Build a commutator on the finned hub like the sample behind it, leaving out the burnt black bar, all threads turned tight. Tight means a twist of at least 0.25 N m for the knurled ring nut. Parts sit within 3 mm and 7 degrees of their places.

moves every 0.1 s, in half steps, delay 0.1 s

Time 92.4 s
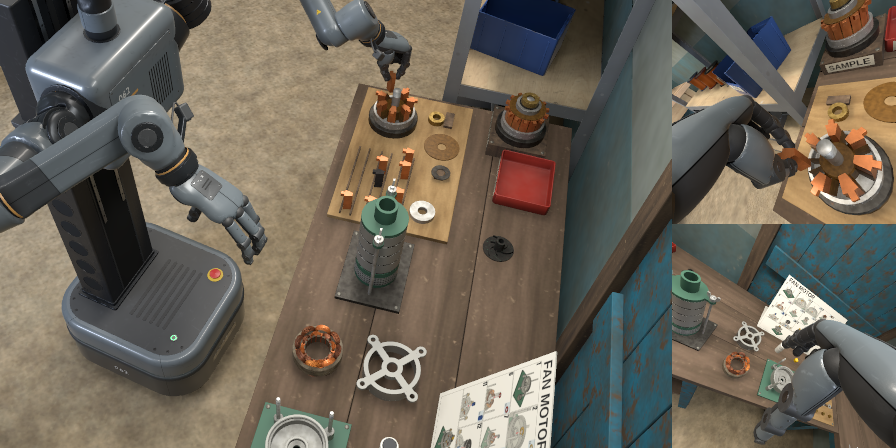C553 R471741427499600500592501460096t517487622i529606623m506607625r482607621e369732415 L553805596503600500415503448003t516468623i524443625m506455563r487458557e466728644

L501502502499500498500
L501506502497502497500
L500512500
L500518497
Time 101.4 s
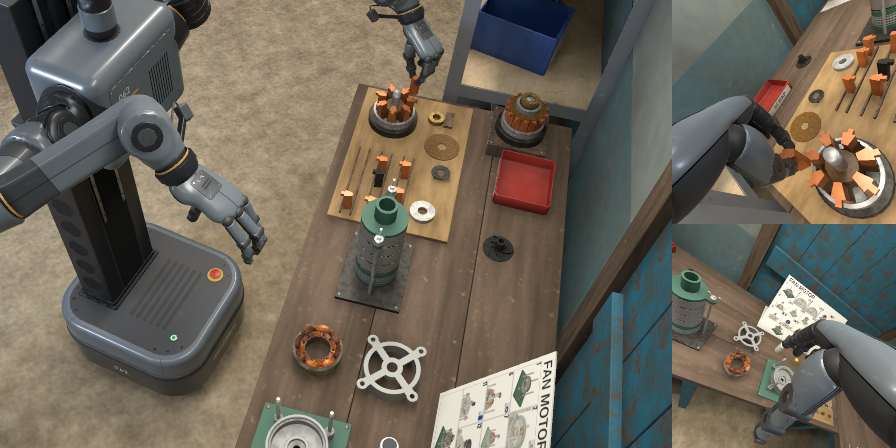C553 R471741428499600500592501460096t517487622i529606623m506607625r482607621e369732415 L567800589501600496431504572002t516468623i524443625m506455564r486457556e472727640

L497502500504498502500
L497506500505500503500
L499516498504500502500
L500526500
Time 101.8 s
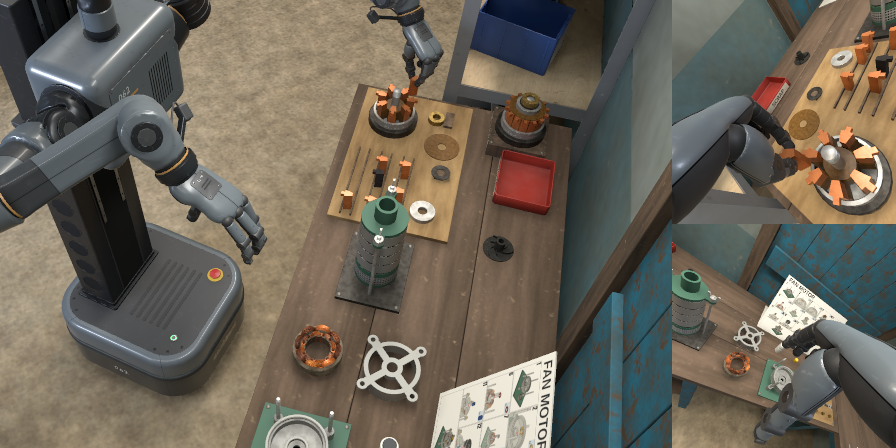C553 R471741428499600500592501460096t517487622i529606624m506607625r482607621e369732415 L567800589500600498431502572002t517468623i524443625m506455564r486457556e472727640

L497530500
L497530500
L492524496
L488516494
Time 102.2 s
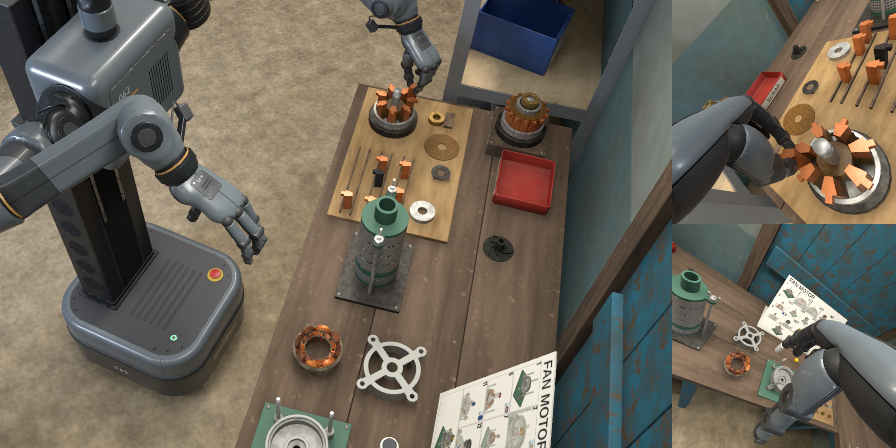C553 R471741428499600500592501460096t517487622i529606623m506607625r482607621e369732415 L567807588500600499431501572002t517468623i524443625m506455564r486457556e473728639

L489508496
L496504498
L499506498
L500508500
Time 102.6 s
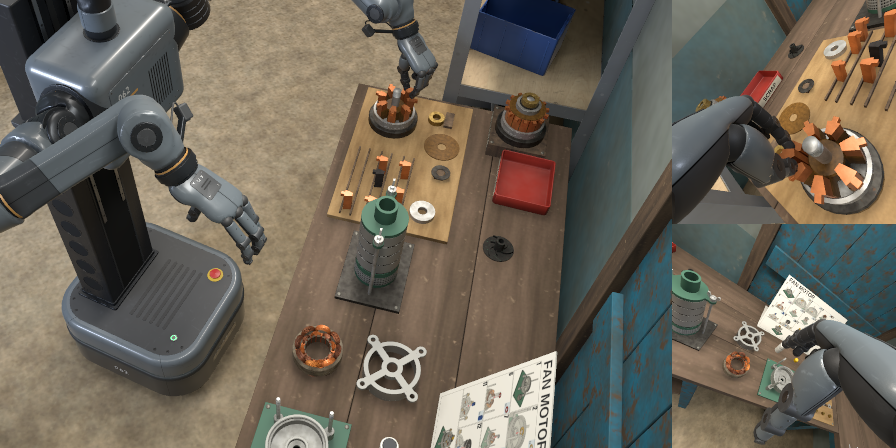C553 R471741428499600500592501460096t517487622i529606623m506607625r482607621e369732415 L565810588500600499431501572002t517468623i524443625m506455564r486457556e473729640

hold
hold
hold
hold
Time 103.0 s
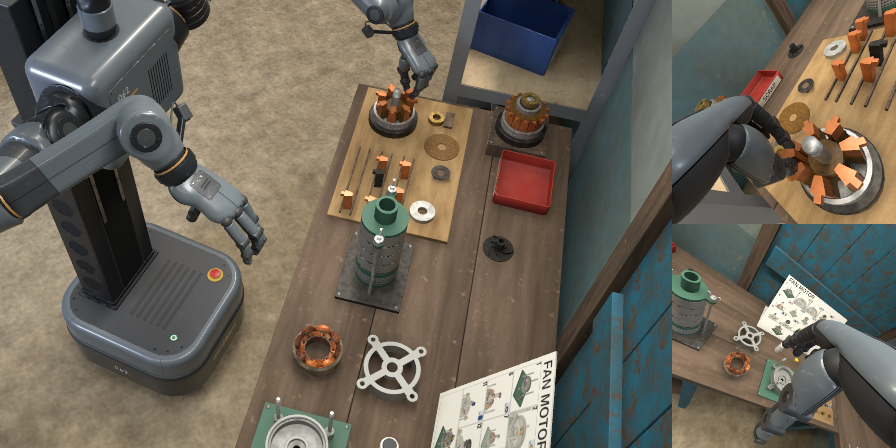C553 R470741428499600500592500460096t517487622i529606623m506607625r482607621e369732415 L565810588500600499431501572002t517468623i524443625m506455564r486457556e473729639

hold
hold
hold
L500500500
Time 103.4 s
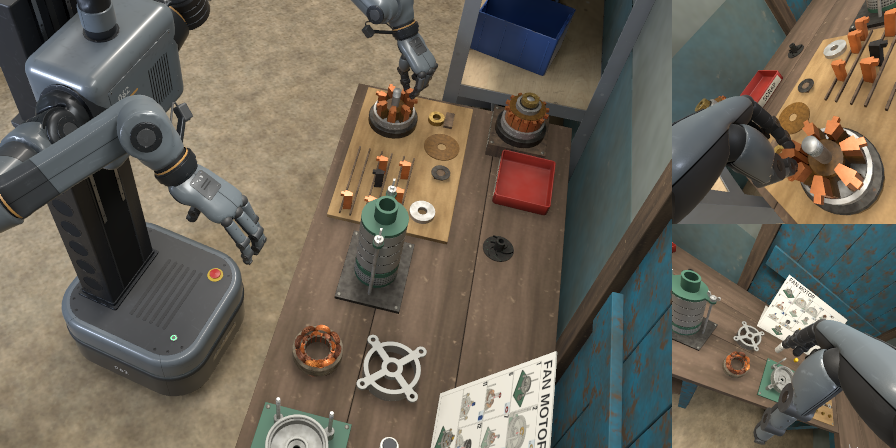C553 R470741428499600500592501460096t517487622i529606623m506607625r482607621e369732415 L565810588500600499431501572002t517468623i524443625m506455564r486457556e473729639

hold
hold
hold
hold
L500502500t502495499i500505499
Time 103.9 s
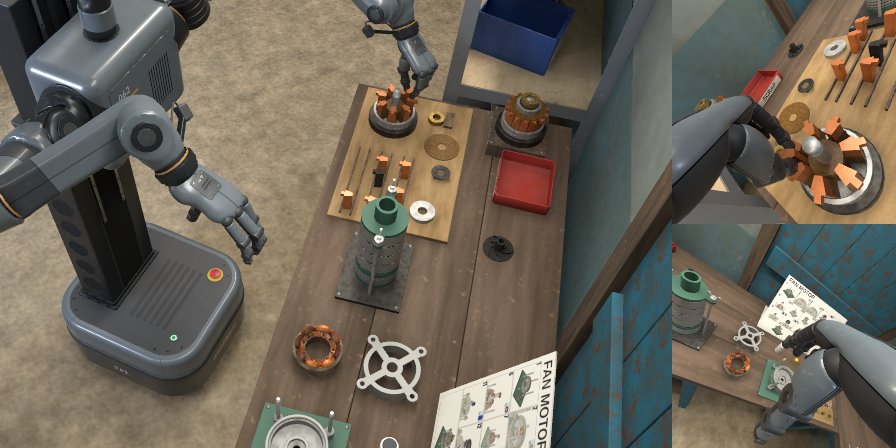C553 R471741428499600500592501460096t517487622i529606624m506607625r482607621e369732415 L565810588500600499431501572002t517468623i524443625m506455564r486457556e473729640

L498504501t500501500i500501500
Li500499500
Lt500502500i500498500
Lt500502500i500497500
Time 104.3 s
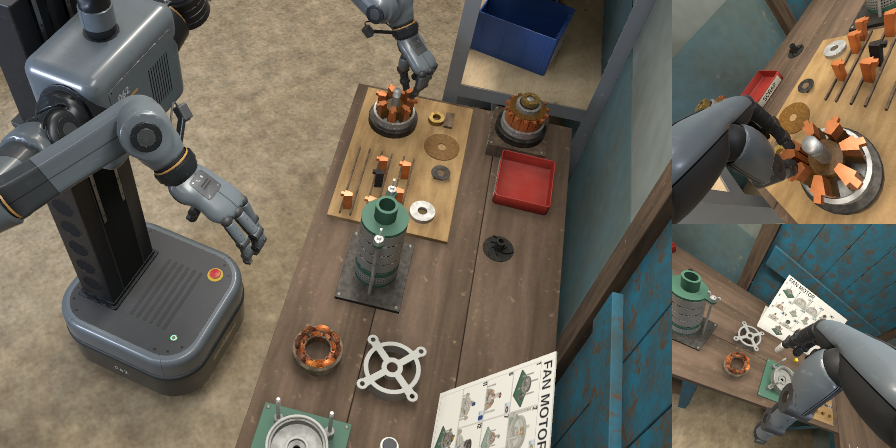C553 R470741428499600500592500460096t517487622i529606623m506607625r482607621e369732415 L565810588500600499431501572004t517469624i524442625m506455564r486457556e473729640

Lt500503500i500496500
Lt500510500i501488500m500501504r500501504
Lt500513500i501486499m500501507r500501505
Lt500513500i501486499m500502508r500501505
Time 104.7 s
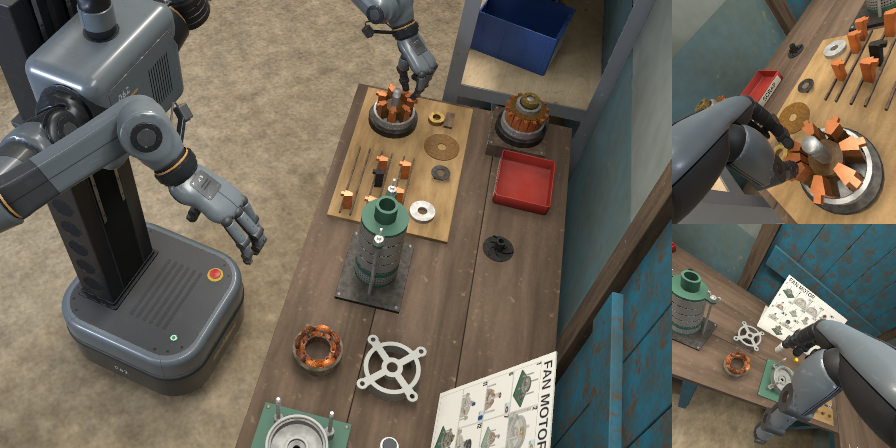C553 R471741428499600500592501460096t517487622i529606624m506607625r482607621e369732415 L565810588500600499431501572011t517473623i525436625m506456566r487458558e473729640

Lt501509500m500500506r500501506
Lt500501500m500499504r500501505
Lt500496500i500502501m500499503r500501504
Lt500494500i500505501
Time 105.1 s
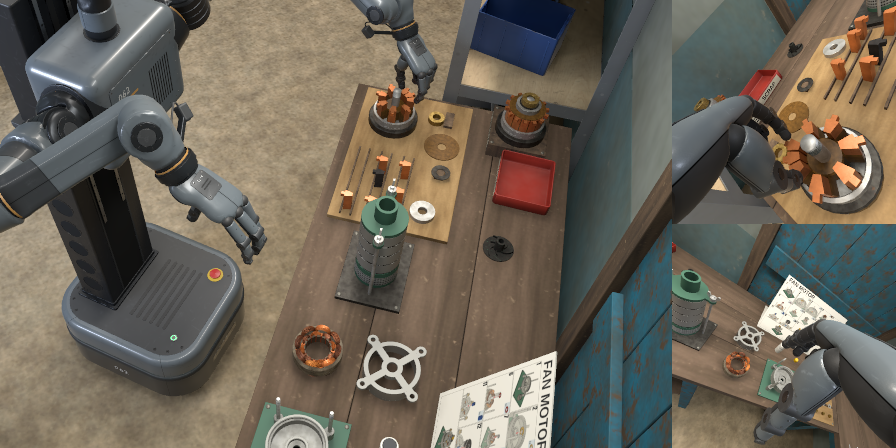C553 R471741428499600500592501460096t517487622i529606624m506607625r482607621e369732415 L565810588500600499431501572026t517483623i526425624m506456573r487459565e473729640

Lr500500501
Lt500496500r500500501
hold
hold
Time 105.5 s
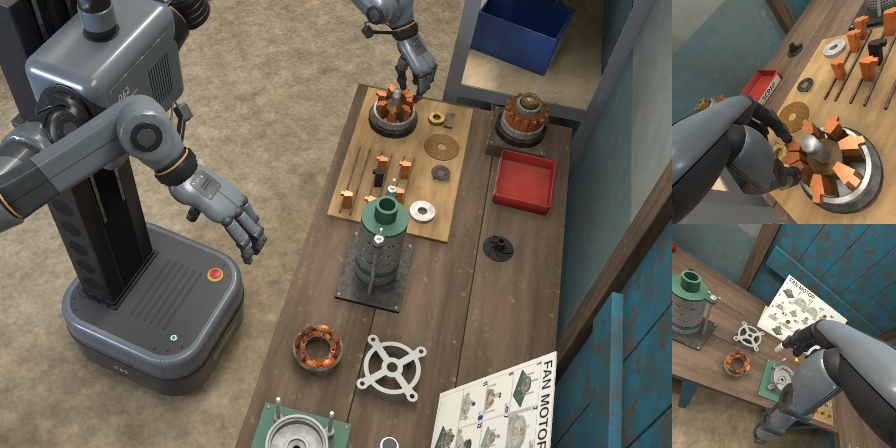C553 R471741428499600500592501460096t517487622i529606624m506607625r482607621e369732415 L565810588500600499431501572019t517478623i526429625m506456575r487460566e473729640

L500498500
L500488500i500501500
L502470499t500498500
L498456481500504500500t500499500
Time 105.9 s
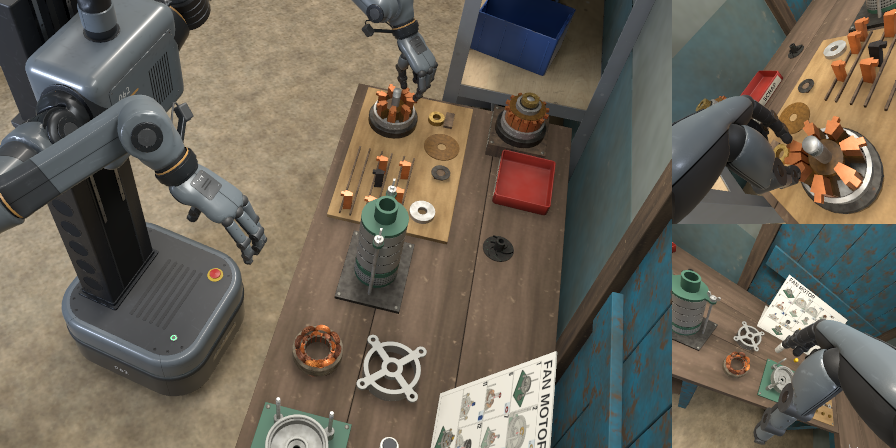C553 R471741428499600500592501460096t517487622i529606624m506607625r482607621e369732415 L565808588500600499431501572017t517476623i526430625m506456575r487460567e473729640

L494454451500510497500t500501500
L493464424503518495500
L489484403507526492500
R502500499 L489496394505532491500
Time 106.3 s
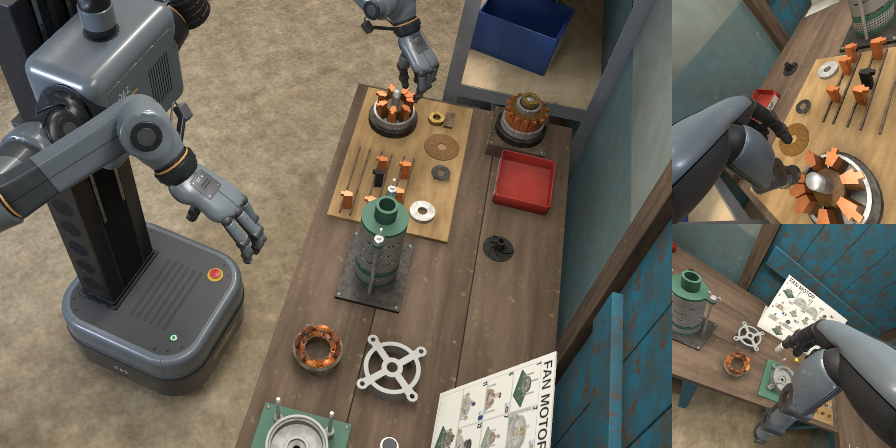C553 R470741428499600500592500460096t517487622i529606623m506607625r482607621e369732415 L564801579502600500436501577017t517477623i526431625m506456575r487460567e473727639

L486502393504534489500e539494466
L486500393503534488500e540492460
L486498393503534488500e540494457
L487500395501534489500e542498453
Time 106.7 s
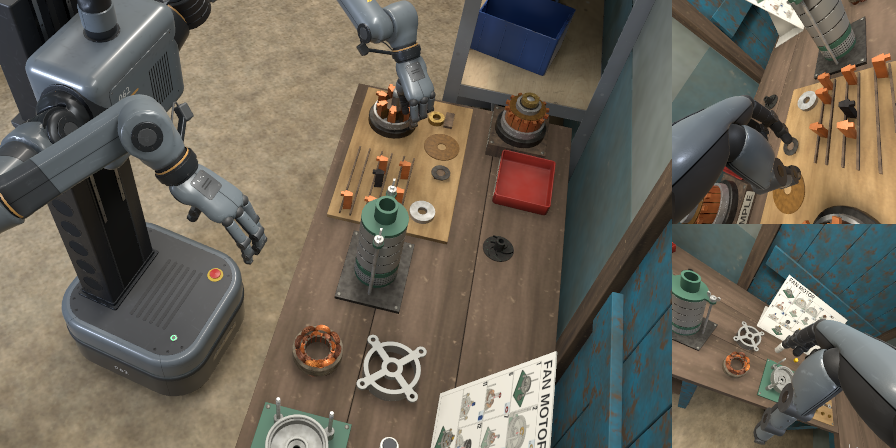C553 R471741428499600500592501460096t517487622i529606623m506607625r482607621e369732415 L561800553511599502460503592017t517477623i526431625m506456575r487460567e482726632

L487502395501532489500
L486508396501532489500
L487516398498534488500
L489530409498532488500
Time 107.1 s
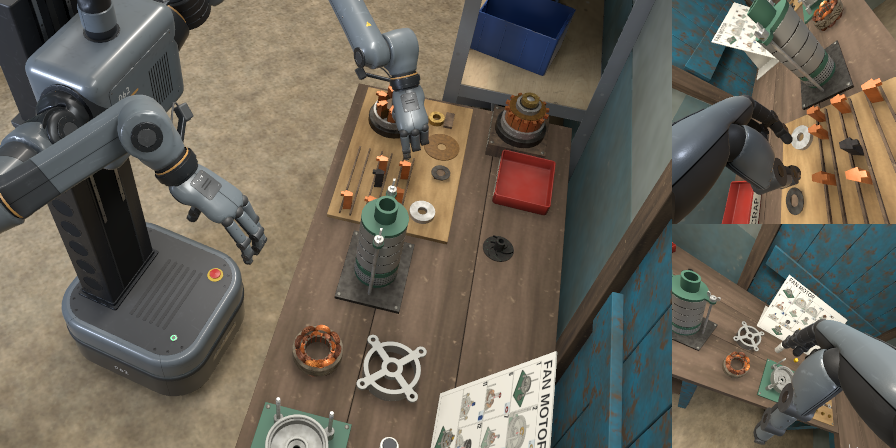C553 R471741428499600500592501460096t517487622i529606624m506607625r482607621e369732415 L558801529520598499484504599017t517477623i526431625m506456575r487460567e491726621

L492548429500528490500e534524450
L495554455499520493500e526524462
L497546480497510497500e513520482
L499530496
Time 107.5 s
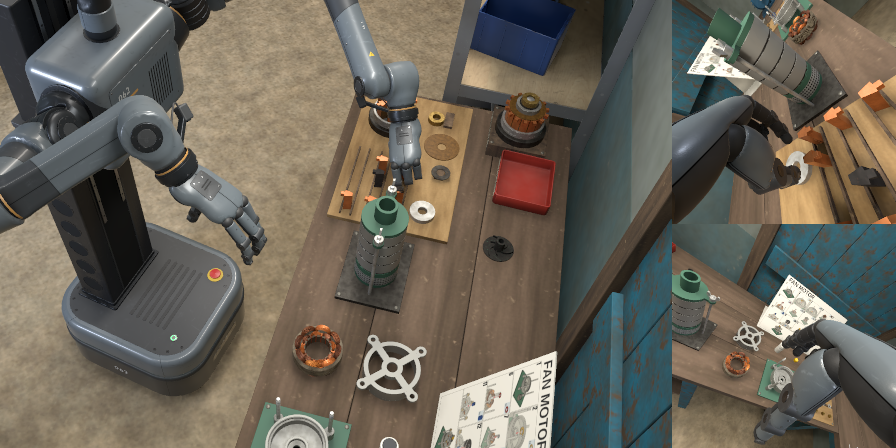C553 R471741427499600500592501460096t517487622i529606624m506607625r482607621e369732415 L556811516525597495503505600017t517477623i526431625m506456575r487460567e498731610

L498512501
hold
hold
L500500500
hold
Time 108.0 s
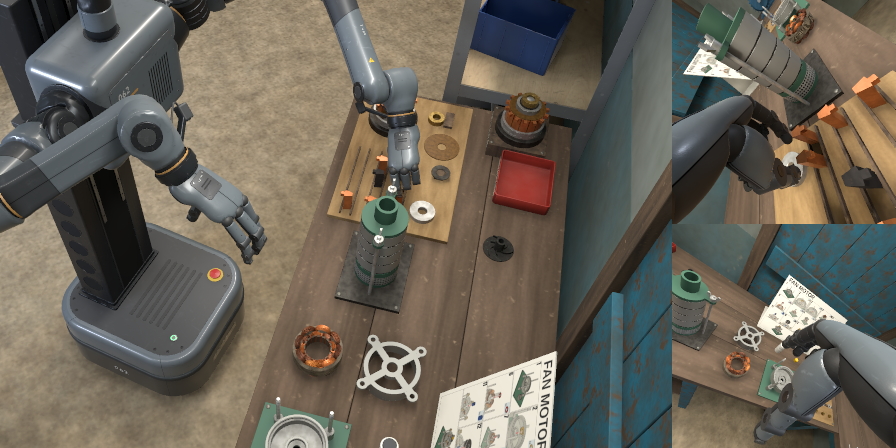C553 R471741428499600500592501460096t517487622i529606623m506607625r482607621e369732415 L556814515525597494503505600017t517477623i526431625m506456575r487460567e499733609

L501502502t500497500i500503500
L500514500t500495500i499505500
L500528500
L500530500t500496500i500505500
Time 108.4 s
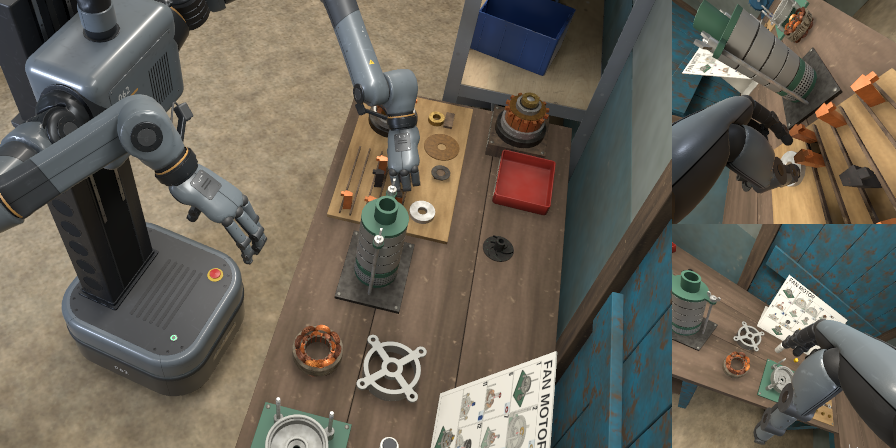C553 R471741428499600500592501460096t517487622i529606624m506607625r482607621e369732415 L556816515525597494503506600013t517474623i525434625m506456575r487460567e499734609

L502520499t500496500i500505500
L500510500i500505500
Lt500496500i500505500
Lt500496500i500506500
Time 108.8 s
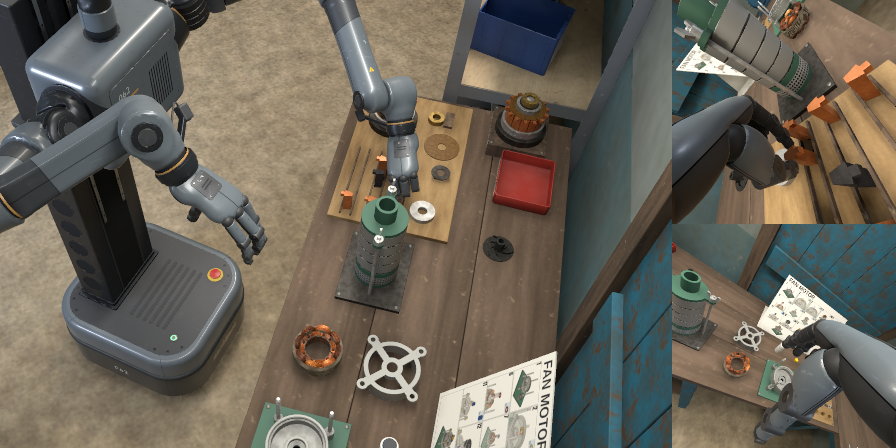C553 R471741428499600500592501460096t517487622i529606623m506607625r482607621e369732415 L556820515525597494503505600006t517470624i525439625m506456575r487460567e500736608

Lt500496500i499506500
Lt501500500i500503500
Lt501496499i500504498m500500499r500500499
Lt501491497i499507496m500500497r500500497
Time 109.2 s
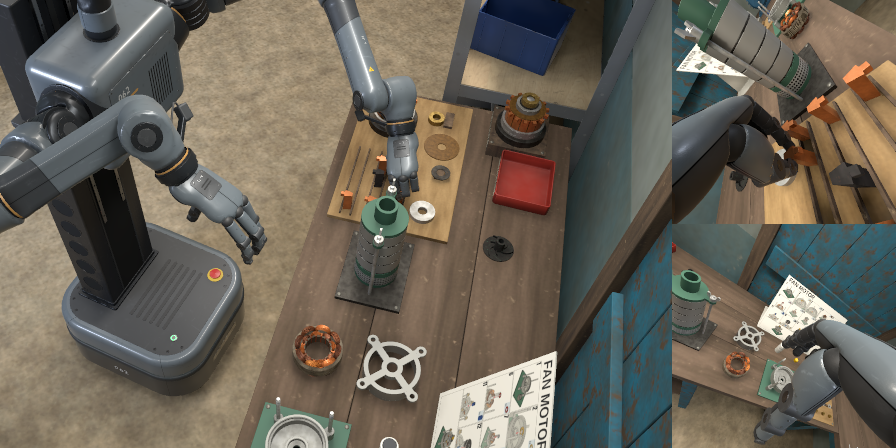C553 R471741428499600500592501460096t517487622i529606623m506607625r482607621e369732415 L556820515525597494503506600003t517469624i524443626m506456575r487460567e500736608

hold
L500496500t501490497i499508497m500500497r500500497
L500478500i499509497m500500497r500500497
L500456500m500500497r500500497
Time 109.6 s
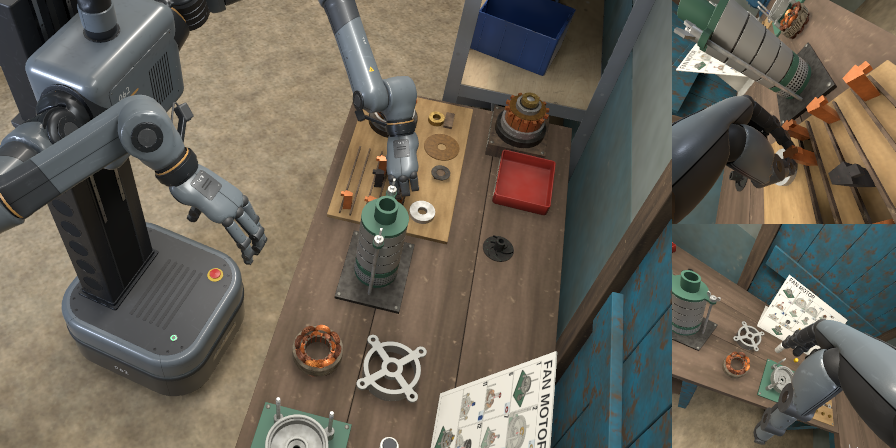C553 R471741428499600500592501460096t517487622i529606623m506607625r482607621e369732415 L556819515525597494503505600001t516467623i524443625m506456571r487460563e500736608

L500434500500498500500i499510497m500500497r500500497e489468509
L500422503500490500500m500500497r500500497e485456510
L499432506500472500500m500500497e479440506
L502452512500456500500t503491498m500500497r500499497e477436500
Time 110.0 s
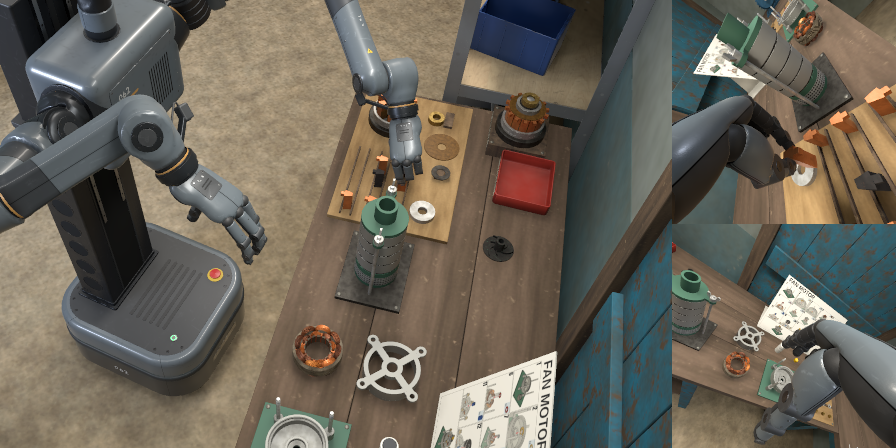C553 R471741428499600500592501460096t517487622i529606623m506607625r482607621e369732415 L557805516526597495497506600000t516467623i524444625m506456568r487459560e498730610

L501464514498448501500e478446502
L499474518498446501500m500499498
L501480520498444501500
L505486529498438501500m500499498r500499499
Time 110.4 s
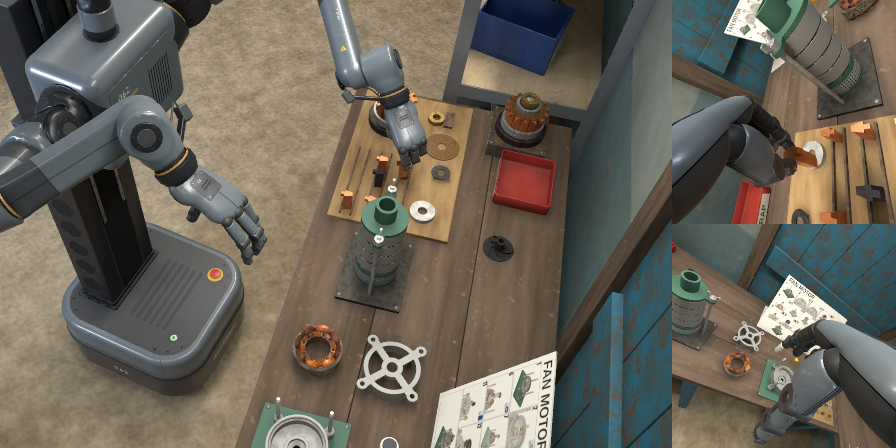C553 R471741427499600500592501460096t517487622i529606624m506607625r482607621e369732415 L557798520525597505460505592001t516467623i524444625m506455565r487459557e493719612

L507490538497430500500
L506494546499426498500e498504507
L507496551499426498500e500496497
L506498552499426498500e504496489
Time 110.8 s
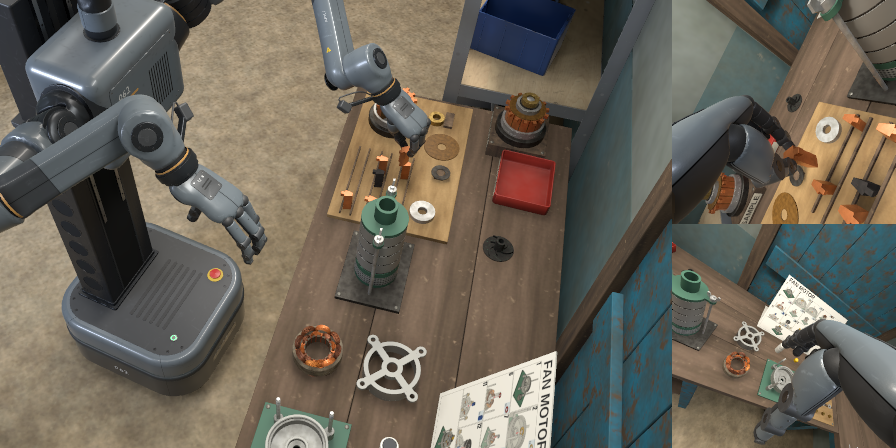C553 R471741428499600500592501460096t517487622i529606624m506607625r482607621e369732415 L558797529520597516420507560001t516467623i524444625m506455563r486458556e492721615

L507500553498426501500e506496485
L508500555498424501500e510496477
L508498555500424500500e512496473
L507500553500426500500e513498472
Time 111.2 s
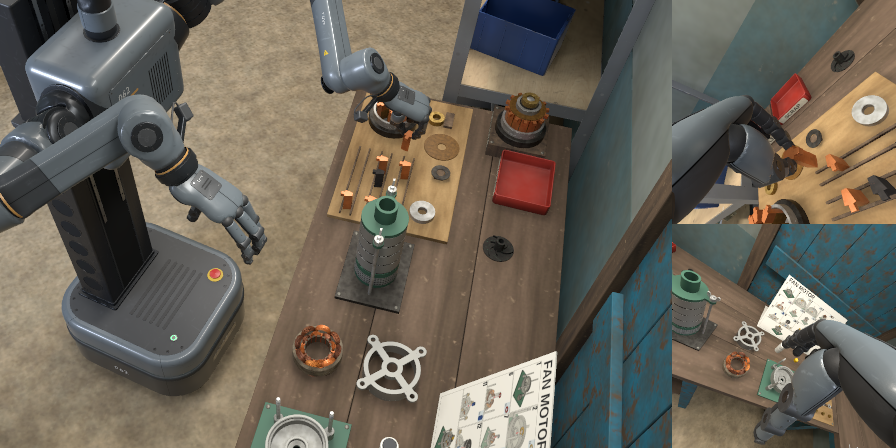C553 R471741428499600500592501460096t517487622i529606624m506607625r482607621e369732415 L559797541509597522401507508001t516467623i524444625m506455563r486458556e493721613

L508500555500426500500e513498469
L507500556500424500500
L507498556502424499500
L507500556500424500500
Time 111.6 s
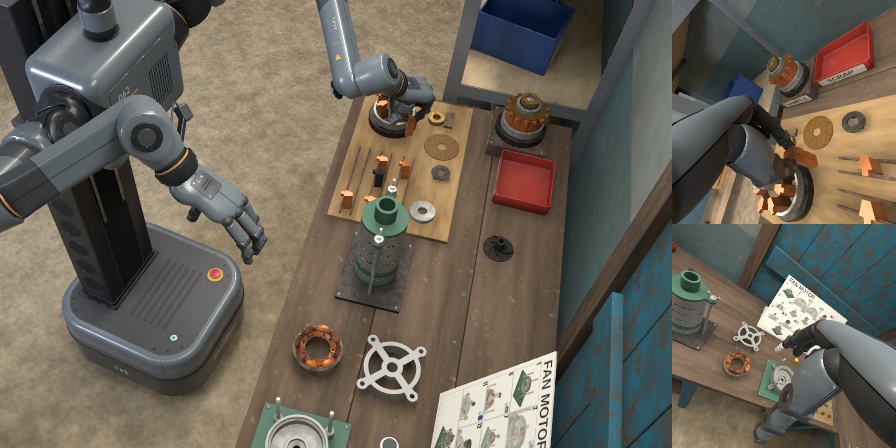C553 R471741428499600500592501460096t517487622i529606624m506607625r482607621e369732415 L561796553497597523412508454001t516467623i524444625m506455563r486458556e496720607

L507500556500426500500e513506472
L507500556500426500500e513508472
L507500556500426500500e513512474
L508500561501430502500
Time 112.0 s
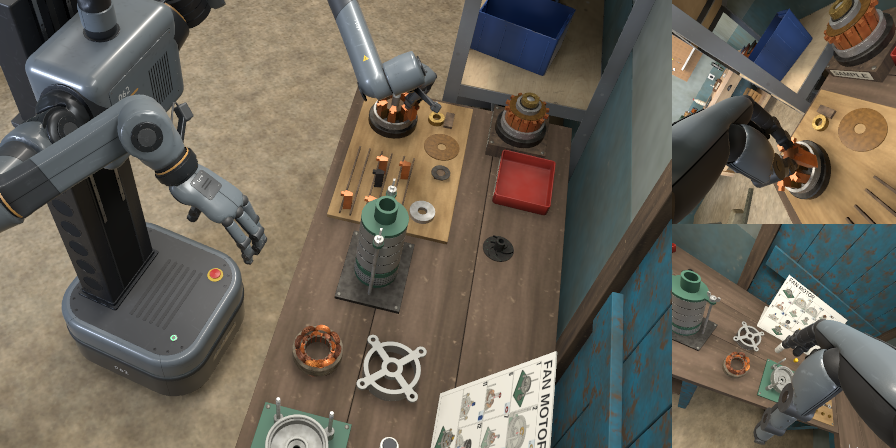C553 R471741428499600500592500460096t517487622i529606623m506607625r482607621e369732415 L562797565486597517450508414001t516467623i524444625m506455563r486458556e498722602

L509500565502438499500
L505508555502458499500
L503516539500482500500
L500514523500496500500
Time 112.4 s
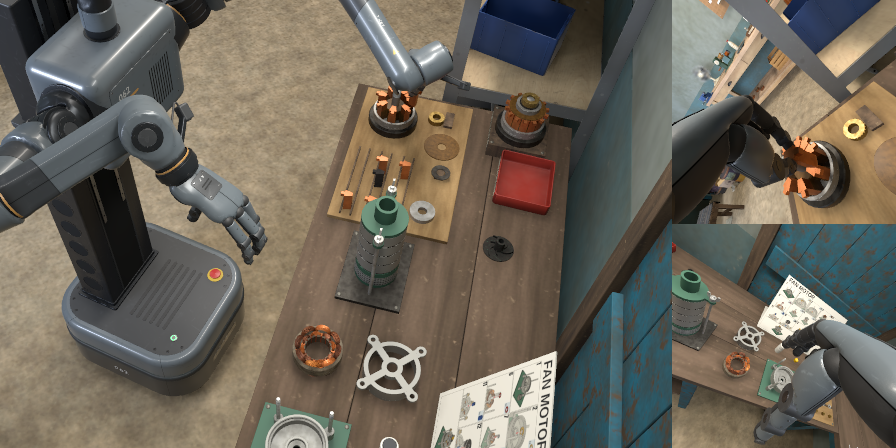C553 R471741428499600500592501460096t517487622i529606623m506607625r482607621e369732415 L564798577480597511487508401001t516467623i524444625m506455563r486458556e500726600

hold
hold
hold
hold
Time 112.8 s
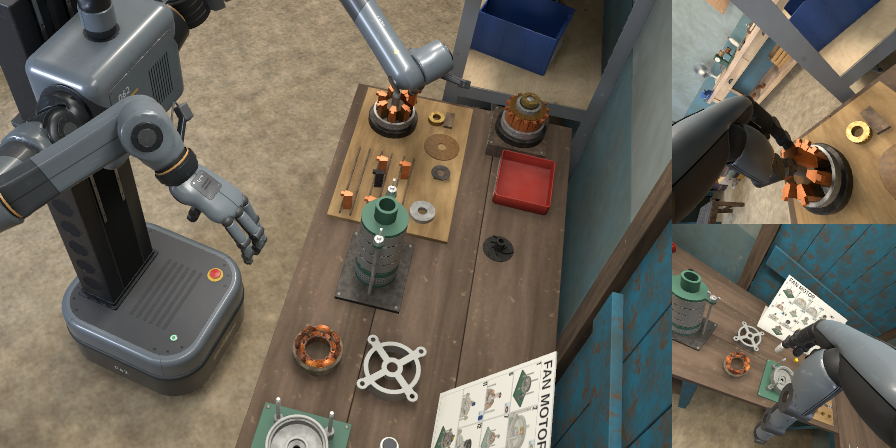C553 R471741428499600500592501460096t517487622i529606624m506607625r482607621e369732415 L564799579481597511487508401001t516467623i524444625m506455563r486458556e500727602

hold
hold
L500500497
hold
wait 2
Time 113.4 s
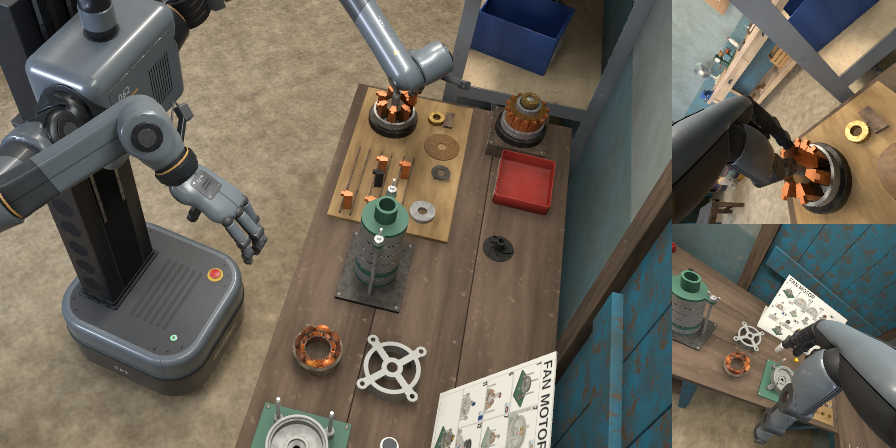C553 R471741428499600500592501460096t517487622i529606624m506607625r482607621e369732415 L564800579481597511487509401001t516467623i524444625m506455563r486458556e500727601

L500500503503500500500
L501506504504502499500
L503516503504502499500
L500524500
L500530500t504491498
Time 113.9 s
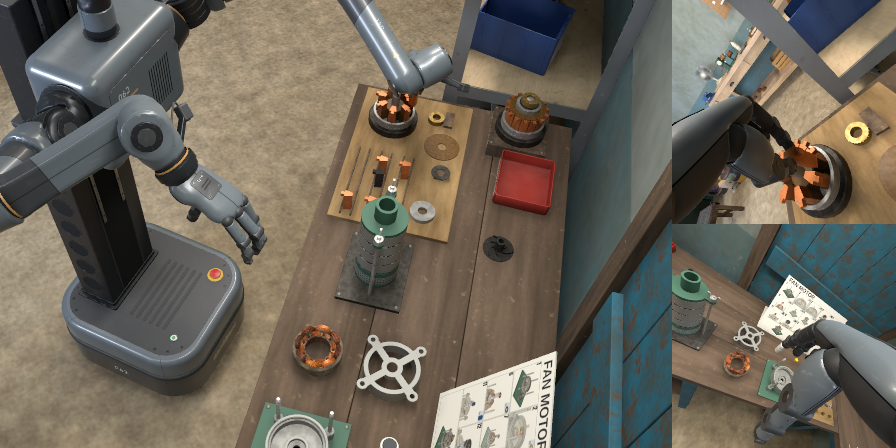C553 R471741428499600500592501460096t517487622i529606624m506607625r482607621e369732415 L564801579481597513486511402001t516467623i524444625m506455563r486458556e500728601

L498530501
L493524503
L488514504
L491508505
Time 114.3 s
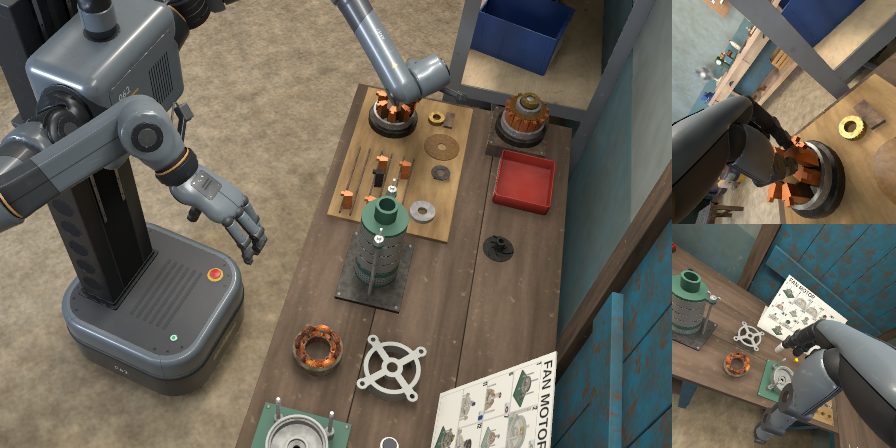C553 R471741428499600500592501460096t517487622i529606623m506607625r482607621e369732415 L564808580481597514486511402002t517467624i524444625m506455563r486458556e501730600

L494506502
L498508501e502498493
L500508500
L500504500
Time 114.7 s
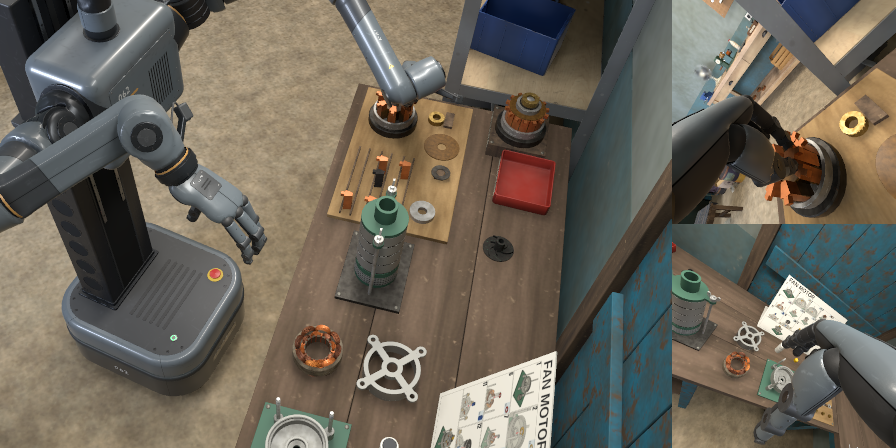C553 R471741428499600500592501460096t517487622i529606624m506607625r482607621e369732415 L562810580481597514486511402002t517467624i524444625m506455563r486458556e501730601

hold
hold
L501500502
hold
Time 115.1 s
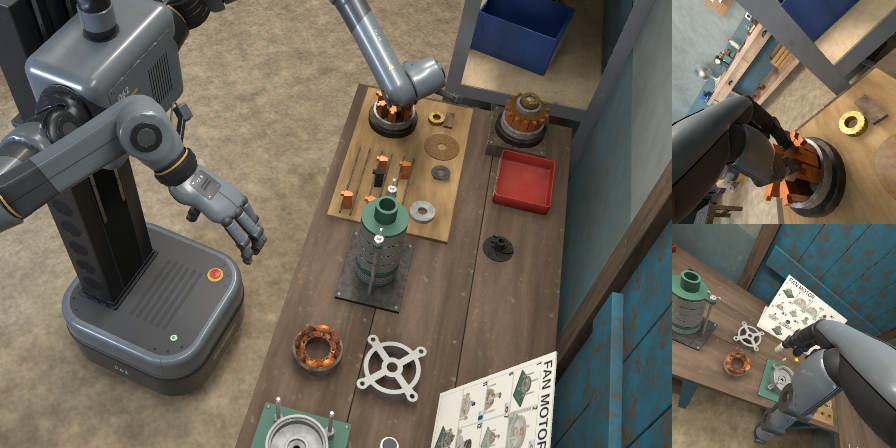C553 R471741428499600500592500460096t517487622i529606623m506607625r482607621e369732415 L562810580481597514486511402001t517467624i524443625m506455563r486458556e501730601

L500500500
hold
Lt502492498i499509497
L500502500t501497499i500504499
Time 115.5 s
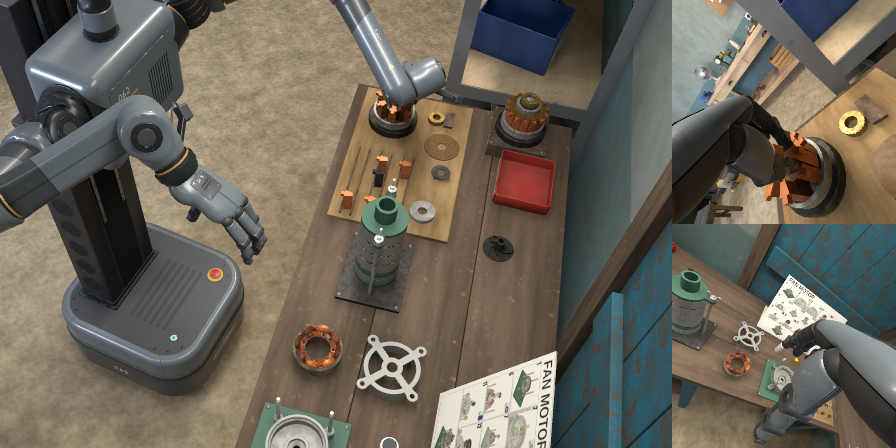C553 R471741428499600500592501460096t517487622i529606624m506607625r482607621e369732415 L562810580481597514486511402001t517467624i524443625m506455563r486458556e501730601

L500504500t500501500i500499500
hold
Lt500502500i500499499
Lt500503500i500498499
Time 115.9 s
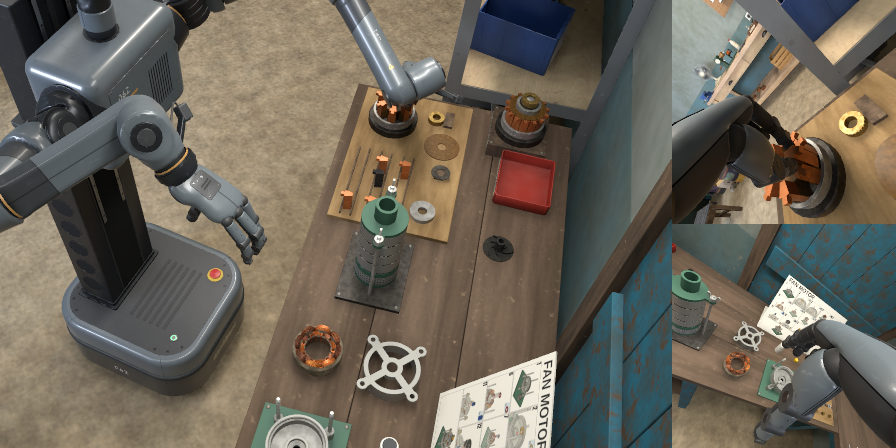C553 R471741428499600500592500460096t517487622i529606624m506607625r482607621e369732415 L562810580481597514486511402003t517467623i524442626m506455563r486458556e501730601

Lt500506500i500495500m500500501r500500501
Lt500513500i501489500m500501505r500501505
Lt501516500i501490500m500500506
Lt501516501m500500506r500501505
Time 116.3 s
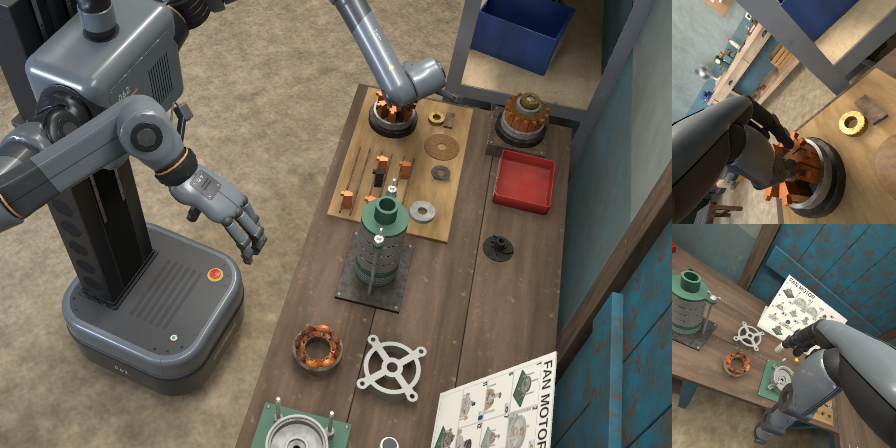C553 R471741428499600500592501460096t517487622i529606623m506607625r482607621e369732415 L562810580481597514486511402007t517470623i525437625m506455564r487458558e501730601

Lt500513501m500500506r500501505
Lt500509501m500501505r500501505
Lm500501504
L498504501t500503500
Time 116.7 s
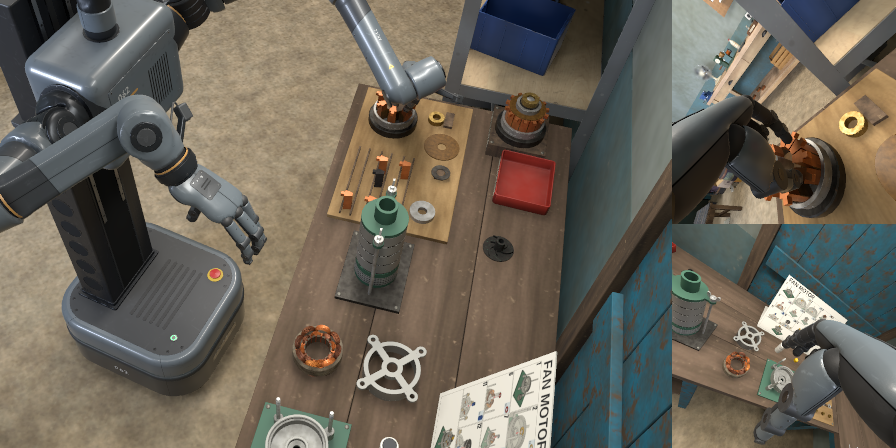C553 R471741428499600500592500460096t517487622i529606623m506607625r482607621e369732415 L562810580481597513486511402024t517483623i526430625m506456572r487460564e501730601

L498500501t500499500r500500501
L499480498t500494500m500500501
L498460494t500491500
L487456467497498497500
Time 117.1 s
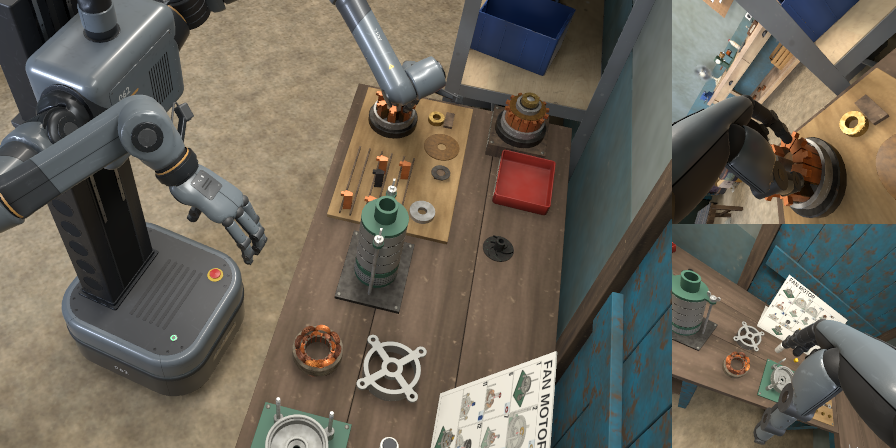C553 R471741428499600500592501460096t517487622i529606623m506607625r482607621e369732415 L562808580481597514486511402025t517485623i526430625m506456574r487460566e501729601

L470462434495496494500
L460478409494494489500e502480473
L457492399493492488500e504486463
L456506394490492488500e505484452
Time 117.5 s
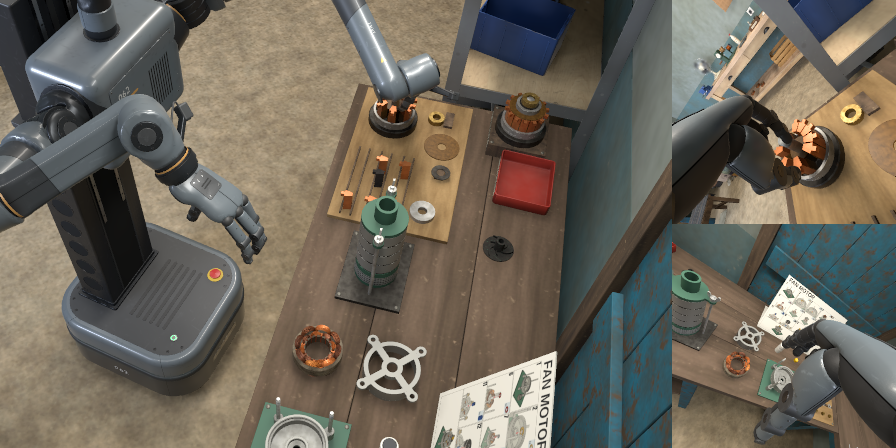C553 R471741428499600500592501460096t517487622i529606623m506607625r482607621e369732415 L557801568486598510489509401018t517478624i526430625m506456575r487460567e500725599

L457516399490494488500e505484445
L463534412492492486500e506496449
L469552430492492486500
L482556458492496491500
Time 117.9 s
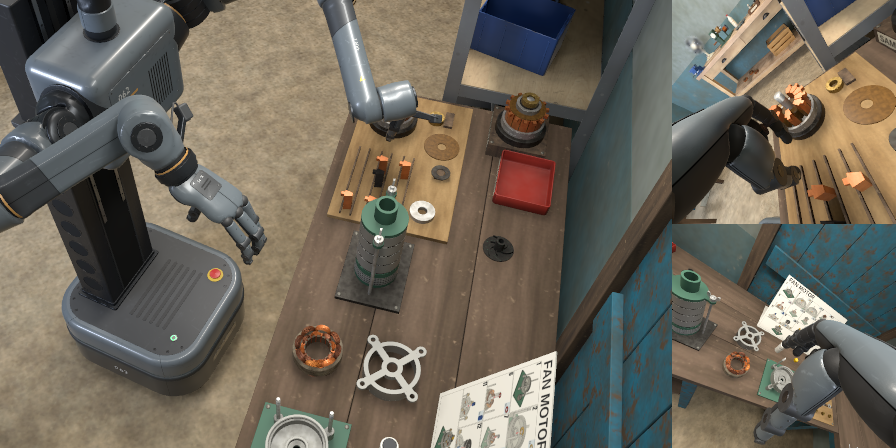C553 R471741427499600500592501460096t517487622i529606624m506607625r482607621e369732415 L548805546495600503496503400018t517478623i526430625m506456575r487460567e501723588

L493548485496498495500
L499528498
L498510501
hold
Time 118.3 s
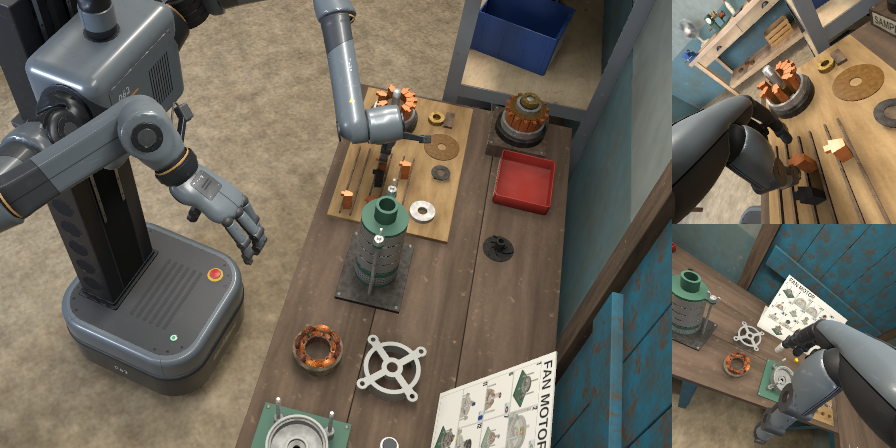C553 R471741428499600500592501460096t517487622i529606624m506607625r482607621e369732415 L545814540500600500498500400018t517478623i526430625m506456575r487460567e503727584

hold
L501514502500502500500i500501500
L501528502t500496500i500504500
L500530500500502500500
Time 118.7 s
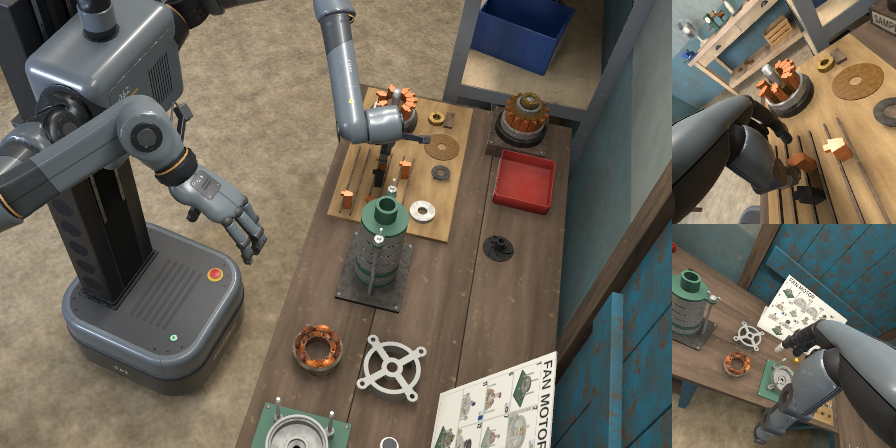C553 R471741428499600500592501460096t517487622i529606623m506607625r482607621e369732415 L545815540500600500498500400018t517478623i526430625m506456575r487460567e503728584

L502520499t500496500i500504500
L500510500t500496500i500504500
Lt500496500i500504500
Lt500496500i500504500
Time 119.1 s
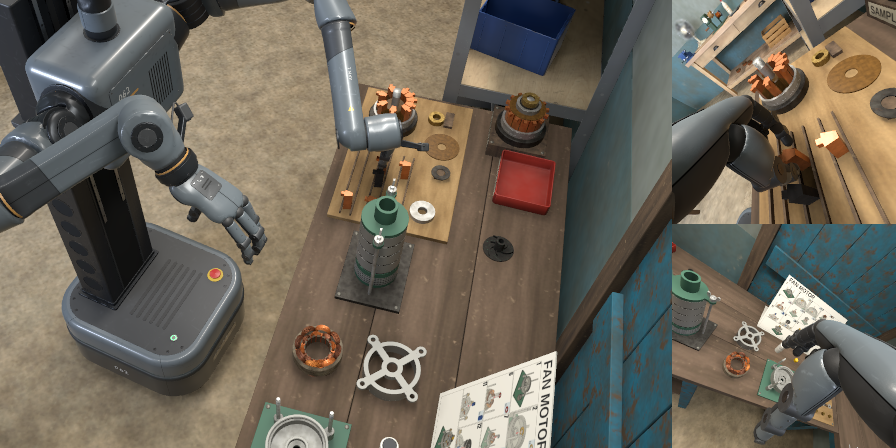C553 R471741428499600500592501460096t517487622i529606623m506607625r482607621e369732415 L546820540500600500497500400012t517474624i525434625m506456575r487460567e504730583

Lt500496500i500504500
L500500500t500496500i500504500
Lt500496500i500504500
Lt500501500i500505500
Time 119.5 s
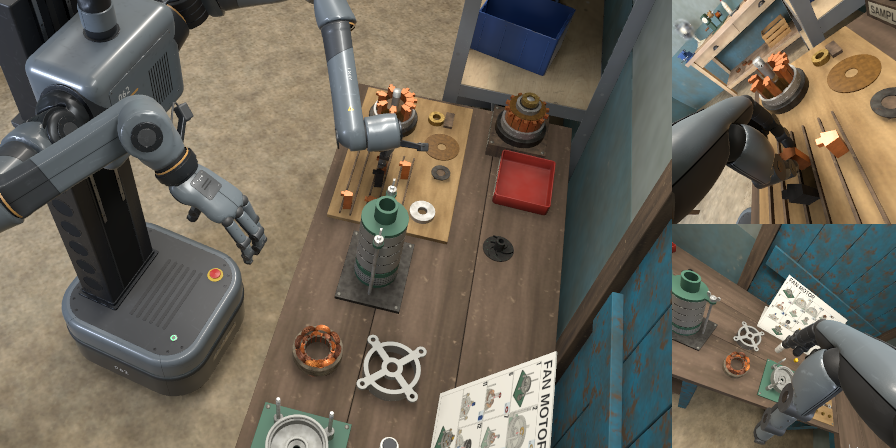C553 R471741428499600500592501460096t517487622i529606623m506607625r482607621e369732415 L546820540500600500497500400005t517469624i525440625m506456575r487460567e504730583

Lt500497499i500503499
Lt501493498i500506498m500500498r500500498
Lt501489497i499507497m500500497r500500497
hold
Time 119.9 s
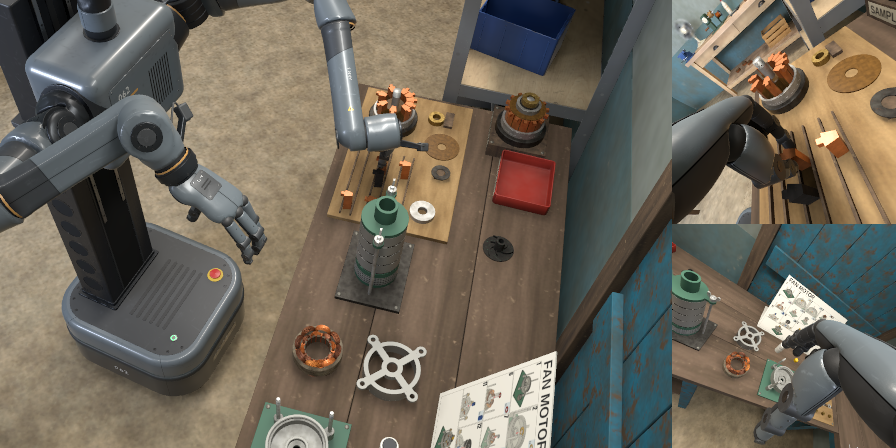C553 R471741428499600500592501460096t517487622i529606623m506607625r482607621e369732415 L546820540500600500497500400003t517469624i525442625m506456575r487460566e504730583

Li499508497m500500497r500500497
Lm500500497r500500497
L500498500m500500497
L500480500m500500497r500500497
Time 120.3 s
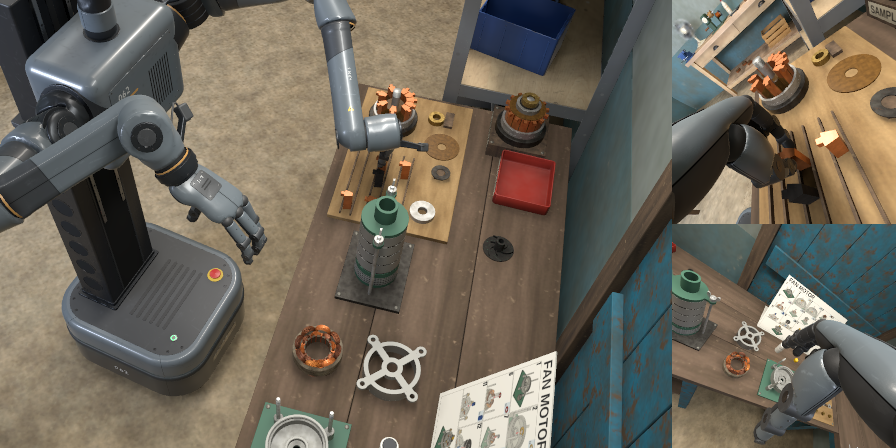C553 R471741428499600500592501460096t517487622i529606623m506607625r482607621e369732415 L545821540500600500497500400002t516467623i524442625m506456571r487460562e504730583

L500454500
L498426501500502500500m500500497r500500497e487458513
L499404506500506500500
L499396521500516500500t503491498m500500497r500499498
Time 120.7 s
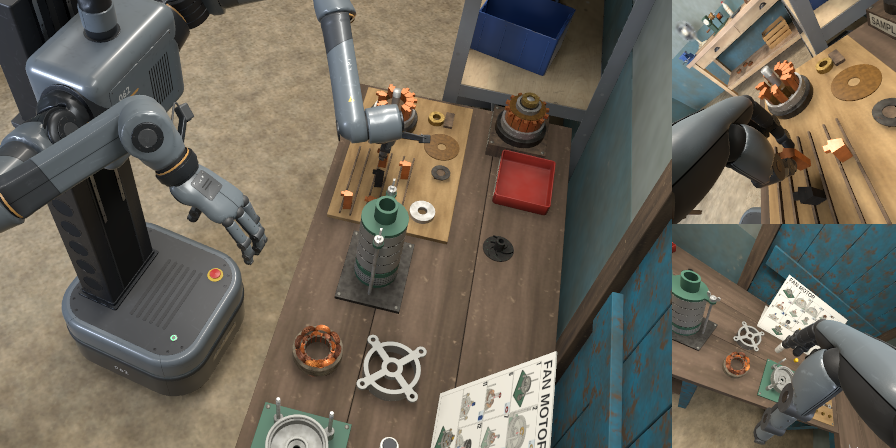C553 R471741428499600500592501460096t517487622i529606623m506607625r482607621e369732415 L546814540500600500497500400002t516467623i524442625m506456568r487460560e502725585

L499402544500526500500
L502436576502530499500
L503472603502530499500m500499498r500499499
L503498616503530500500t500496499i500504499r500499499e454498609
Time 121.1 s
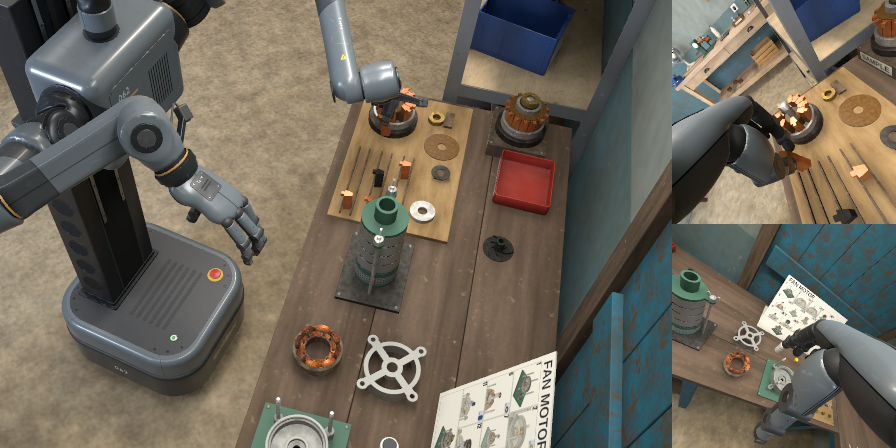C553 R471741427499600500592501460096t517487622i529606623m506607625r482607621e369732415 L546792550501600500479500402000t518462622i524447623m506456565r487459557e496716600

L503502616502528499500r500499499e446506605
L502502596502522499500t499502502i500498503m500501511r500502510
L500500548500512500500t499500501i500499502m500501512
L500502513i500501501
